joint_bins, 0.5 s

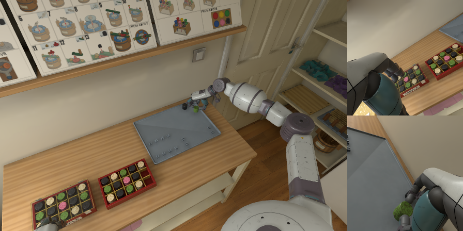R joints 128 50 -98 67 116 -52 -36, 935 -358 54, 3 3 -100, 71 70 5, 15, tips 24 33 133, 26 82 135, 9 54 83. L joints 98 115 -28 133 108 -77 30, 426 450 331, 0 -1 -100, -100 -1 0, 119, tips 21 14 152, 30 -130 154, 6 -130 154. Torso joints 324. Base. Camera 199 222 1024, 58 -32 -75, -47 -88 1

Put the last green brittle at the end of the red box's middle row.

148 133 111 184 101 145 188 0 128 128 128 128 128 128 128 129 127 128 128 129 128 128 127 128 255 128 128 128 128 128 128 128 128 128 127 128 128 128
